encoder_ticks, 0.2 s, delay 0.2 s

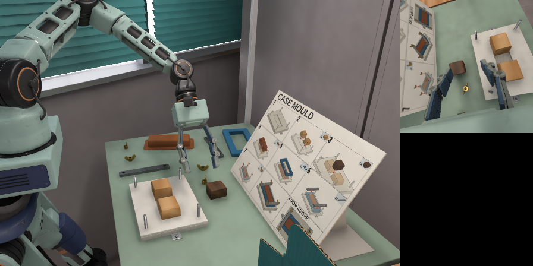R joints -64 65 -60 110 25 42 -93, 468 -21 94, 1 -61 -80, -100 -3 0, 74. Torso joints 394. Base. Camera 218 -787 568, 28 86 -42, 95 -31 -1
1319,2784,1362,3303,2335,2528,989,74,394,0,0,2048

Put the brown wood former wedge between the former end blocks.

1386,2812,1385,3238,2350,2518,967,74,393,0,0,2048
